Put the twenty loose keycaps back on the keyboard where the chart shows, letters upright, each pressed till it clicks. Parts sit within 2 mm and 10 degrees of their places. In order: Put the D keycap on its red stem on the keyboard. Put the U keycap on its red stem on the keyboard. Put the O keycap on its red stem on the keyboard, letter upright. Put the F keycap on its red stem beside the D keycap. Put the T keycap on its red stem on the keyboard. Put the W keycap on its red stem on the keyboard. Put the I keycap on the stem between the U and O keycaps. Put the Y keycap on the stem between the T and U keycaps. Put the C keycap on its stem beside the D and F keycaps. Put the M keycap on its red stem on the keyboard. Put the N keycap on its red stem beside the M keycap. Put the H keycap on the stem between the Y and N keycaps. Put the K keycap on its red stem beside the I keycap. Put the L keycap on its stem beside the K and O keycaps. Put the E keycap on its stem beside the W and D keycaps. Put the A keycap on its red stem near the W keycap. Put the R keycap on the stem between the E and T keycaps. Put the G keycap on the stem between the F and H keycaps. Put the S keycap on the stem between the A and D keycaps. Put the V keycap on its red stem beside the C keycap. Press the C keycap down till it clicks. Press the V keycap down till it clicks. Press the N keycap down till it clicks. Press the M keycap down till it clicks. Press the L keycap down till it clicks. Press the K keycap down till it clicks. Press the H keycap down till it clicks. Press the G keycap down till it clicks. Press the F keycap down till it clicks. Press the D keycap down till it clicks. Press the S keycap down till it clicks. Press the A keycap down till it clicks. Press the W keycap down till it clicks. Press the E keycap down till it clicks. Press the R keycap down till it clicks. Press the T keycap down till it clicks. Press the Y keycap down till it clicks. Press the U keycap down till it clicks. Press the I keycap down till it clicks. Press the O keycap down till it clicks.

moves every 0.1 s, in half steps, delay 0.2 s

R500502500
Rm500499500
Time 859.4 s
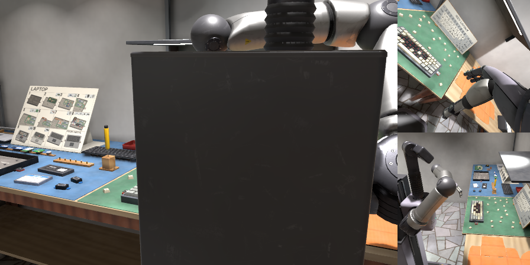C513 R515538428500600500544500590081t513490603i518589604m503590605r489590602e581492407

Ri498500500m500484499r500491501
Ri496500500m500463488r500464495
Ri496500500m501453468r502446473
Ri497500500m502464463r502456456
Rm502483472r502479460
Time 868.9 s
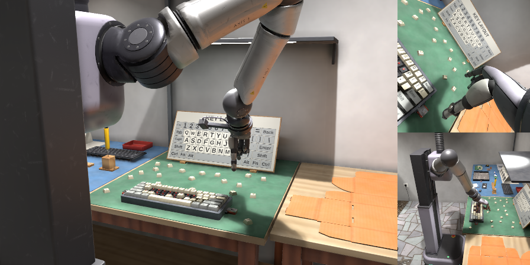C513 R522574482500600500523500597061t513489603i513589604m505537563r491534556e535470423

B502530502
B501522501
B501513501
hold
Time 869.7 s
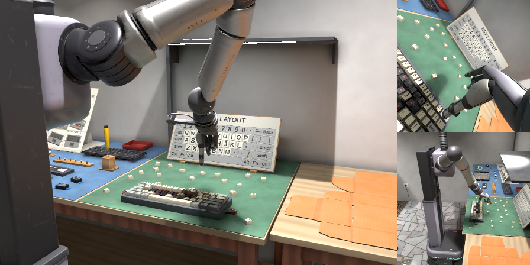C513 R506575491500600500522500597061t513489603i513589604m505537563r491534556e522470431

hold
hold
R498502500500502500500t500501500
R495506503500512500500t500508501i500492501
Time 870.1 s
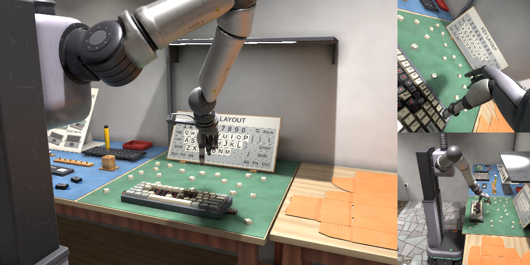C513 R506574491500600500522500597061t513489603i513589604m505537563r491534556e522470431

R493512507500528500500t500511498i500489497
R488524514500552500500t500514492i500487491
R485532520500572500500t500513487i500488487
R480540523498592500500t500510489i500490490
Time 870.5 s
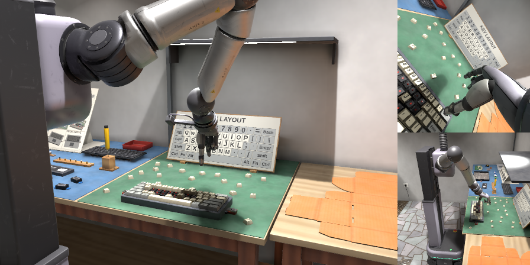C513 R506575492500600500531500595046t513499603i513579604m505537563r491534556e522471435

R478544525498604500500t500511493i500490495
R476546524500612500500i500494499
R474548524500614498500t500504499i500496499m500500499
R472548524500614498500t500502500i500497500m500499500
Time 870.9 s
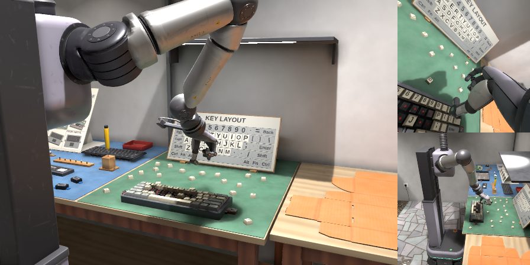C513 R503582496500600500575501566025t513513591i513565592m505537563r491534556e519480453

R472548524500614498500t500502500m500499500e462576581
R471548526500614500500i500498500m500500501
R474546524500614500500t501500500
R474536524500608500500t501502499i501495498m500501499r500500499
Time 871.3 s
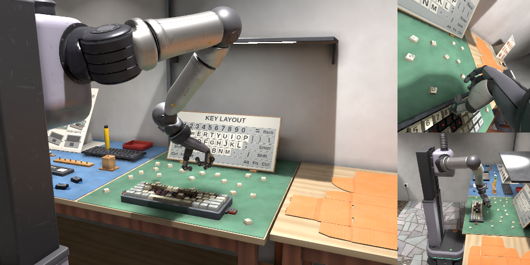C513 R499589500500600500600500507019t513517591i514561592m505536562r491534556e513493468

R476526520500598500500t500501500i500499500m500500499r501500500
R481526517500578500500t500501500i500501500
R486532512500556500500
R491530507500534500500m500500501
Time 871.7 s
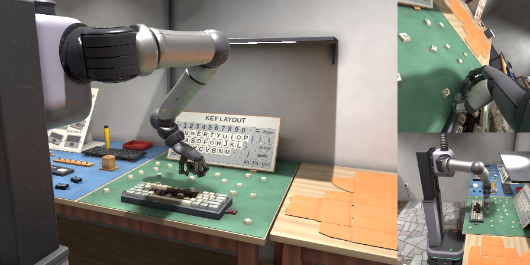C513 R496595503500600500589500453017t514518590i514558591m505537562r492534555e509500473

R495522503r499500500
R498512500
hold
hold
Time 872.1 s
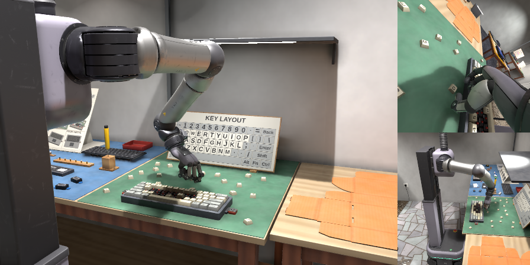C513 R494599505500600500574500432018t514518591i514561591m505536562r492534555e506506476

hold
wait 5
R506510499
R510518500
R510526500
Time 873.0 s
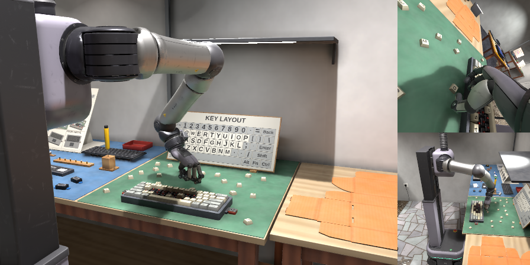C513 R494600505500600500573500432018t514518591i514561591m505537563r491533555e506507476

R504526501
R500518500
hold
hold
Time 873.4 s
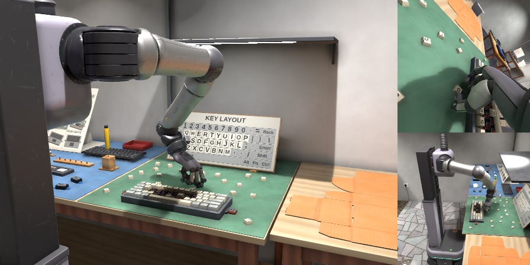C513 R496603505500600500573500432018t514518591i514561591m505537563r491533555e505509476

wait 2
R498502500
R498504500
hold
R498506500
R498506500
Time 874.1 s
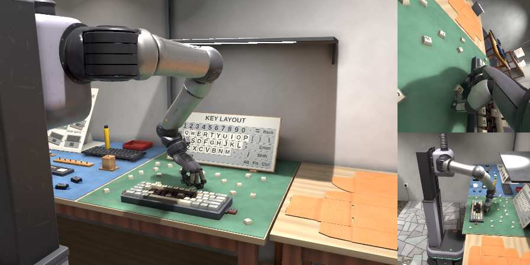C513 R496604505500600500573500432018t514518591i514561591m505537563r491533555e505509476

R498506500
hold
R498504500
R500506500
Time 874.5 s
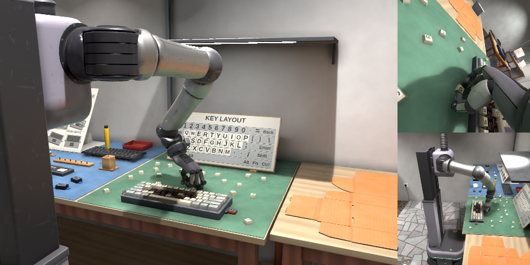C513 R496605505500600500573500432018t514518591i514561591m505537563r491533555e505510476

hold
R498506500
R498506500
hold
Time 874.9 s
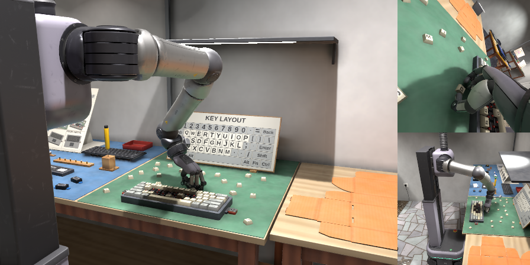C513 R496606505500600500573500432018t514518591i514561591m505537563r491533555e505511476

R498506500
hold
R498506500
hold
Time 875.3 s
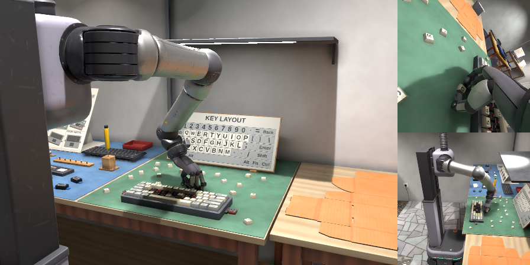C513 R496606505500600500573500432018t514518591i514561591m505537563r491533555e504511476

R498506500
hold
R498506500
R498506500
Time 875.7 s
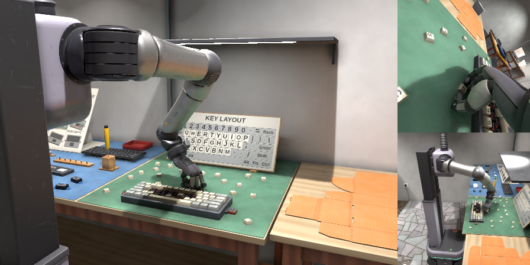C513 R496607505500600500573500432018t514518591i514561591m505537563r491533555e504512476

hold
R498502500i500500501
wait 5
R498502498500498502500
R498500498t500504500i500496501
Rt500505500i500495500
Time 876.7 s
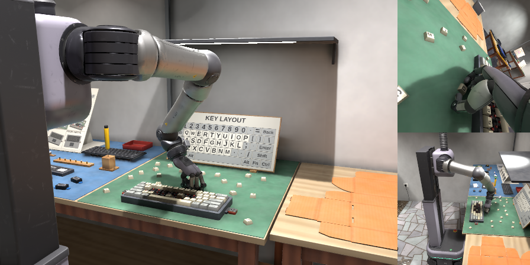C513 R496607505500600500574500432018t514518591i514561591m505537563r491533555e504511476

Rt501505500
Ri501495500
Ri501495500
Rt500501500i501495500
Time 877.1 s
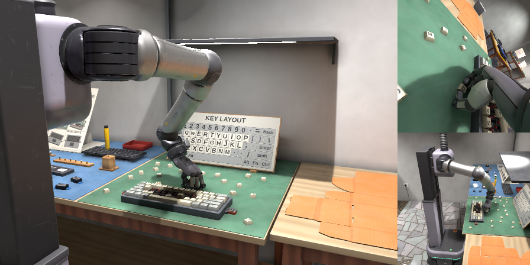C513 R496607505499600500574500433011t514523591i514556592m505537563r491533555e504511476

Rt500502500i500495500
Rt500503500i500495500
Rt500503500i500497500
Rt500501499i500498499m500500499
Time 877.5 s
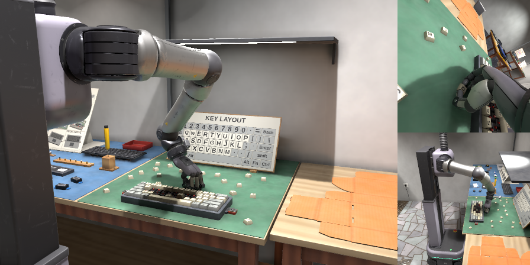C513 R496607505499600500574500433006t515525591i515551592m505537563r491533555e505511476

Rt500502498i501497498m500500497r500500498
hold
Rt501504498i501496498m500500497r500500497
Rm500500497
Rt500504499r500500498
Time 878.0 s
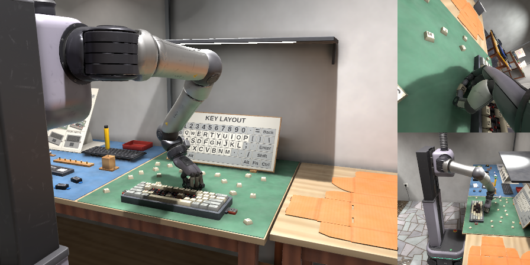C513 R496607505499600500574500433006t515525591i515551592m505537560r491534554e505511476

Rm500500497r500501498
hold
R500500500
R500494500
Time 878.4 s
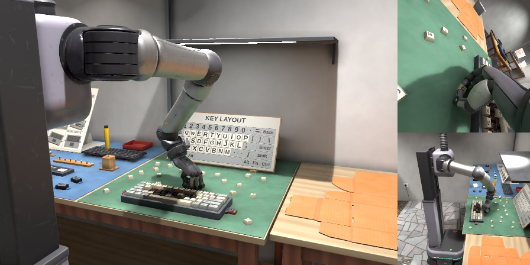C513 R496607505499600500574500433006t515525591i515550592m505537557r491534551e505511476

R498484500
R498472500r500501499
R492462497500498500500
R484456489500494500500
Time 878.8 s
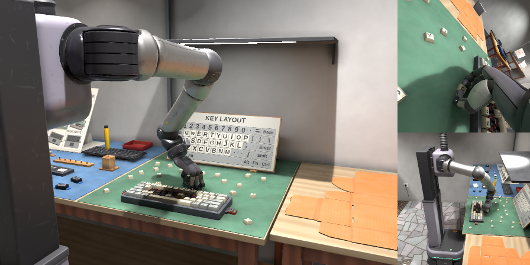C513 R496605505499600500574500433006t515525591i515550592m505537556r491535551e505510476

R467458478500488500500
R449468467500480500500
R430478458500472500500
R417488450500468500500
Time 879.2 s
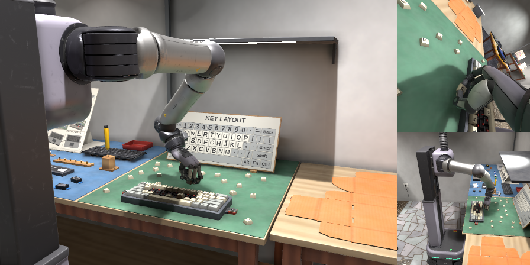C513 R494599504499600500576501435006t515525591i515550592m505537556r491535550e507505475

R414494447498466500500
R416498447498466500500
R426502455500472500500
R443506464500478500500
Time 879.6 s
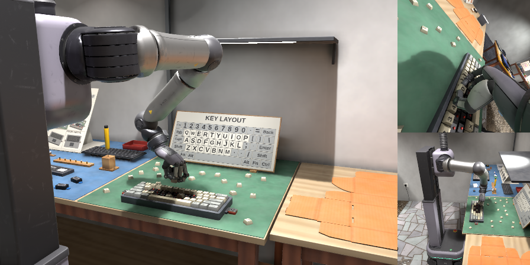C513 R481596496499600500586501449006t515525591i515550592m505537556r491535550e504502477

R461510477500486500500
R480512488
R491512494
hold
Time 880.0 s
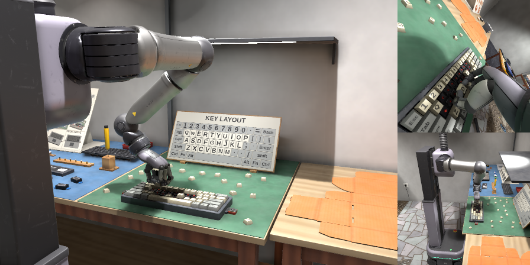C513 R471596490500600500592500462006t515525591i515550592m505537556r491535550e499503481

hold
hold
hold
hold
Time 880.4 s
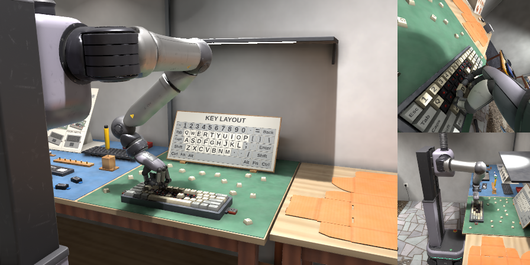C513 R470598489500600500593500463006t515525591i515550592m505537556r491535550e498504481

R500506502500506500500
R502510502500510500500
R502514502500510500500
R502516500
R500516500
R498514500
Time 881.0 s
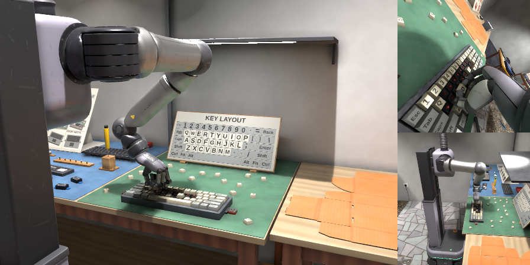C513 R471599490499600500591500458006t515525591i515550592m505537556r491535550e498506481

hold
Rt500503499i500497499
Rt500501500i500499500
Rt500499500i500501500
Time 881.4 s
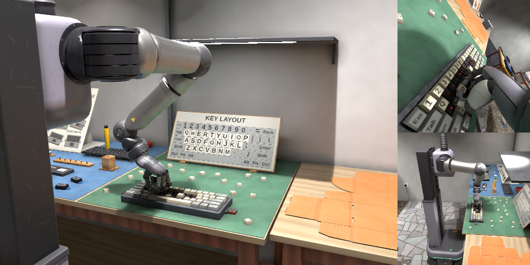C513 R471601490500600500591500458006t515525591i515550592m505537556r491535550e498507481

Rt500498500i500502500
Rt500496500i500504500
hold
Rt500500499i500503500m500500503r500499503
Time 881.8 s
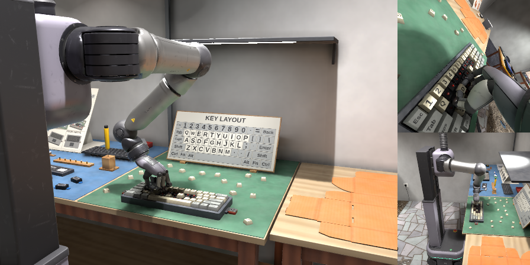C513 R470601490499600500591500458008t515523591i515552592m505537556r491535550e498507481

Rt500502500m500500505r500499504
Rm500500505r500499504
Rt500501500i499501499r500499503
Rm500500502
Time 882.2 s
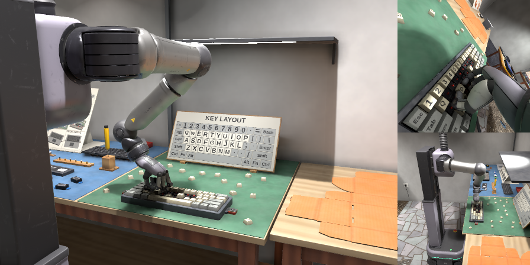C513 R470601490499600500591500458011t515522591i515555592m505536558r491535552e498507481

hold
hold
R500490500
R500478502t500498500i500501500
R497474516500496500500
